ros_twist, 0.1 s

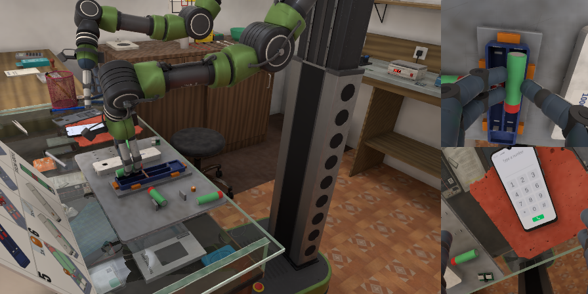R 671 -162 134, 3 1 -100, -29 -96 -2, 126, tips 0 -75 146, 12 74 147, -12 74 147. L 642 171 59, -9 2 -100, 13 -99 -4, 12, tips 0 14 145, 12 -15 146, -12 -15 146. Base. Camera 762 871 488, -41 -78 -47, -89 45 5

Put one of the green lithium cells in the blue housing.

right_twist: {linear: {x: 0.000, y: 0.000, z: 0.000}, angular: {x: 0.00, y: 0.00, z: 0.00}}
right_gripper: {position: 0.126}
right_thumb: {thumb_x: 0.000, thumb_y: 0.000, thumb_z: 0.000}
right_index: {index_x: 0.000, index_y: 0.000, index_z: 0.000}
right_middle: {middle_x: 0.000, middle_y: 0.000, middle_z: 0.000}
left_twist: {linear: {x: 0.000, y: -0.002, z: -0.028}, angular: {x: 0.00, y: 0.00, z: 0.00}}
left_gripper: {position: 0.000}
left_thumb: {thumb_x: 0.000, thumb_y: 0.000, thumb_z: 0.000}
left_index: {index_x: 0.000, index_y: 0.000, index_z: 0.000}
left_middle: {middle_x: 0.000, middle_y: 0.000, middle_z: 0.000}
cmd_vel: {linear: {x: 0.000, y: 0.000}, angular: {z: 0.00}}
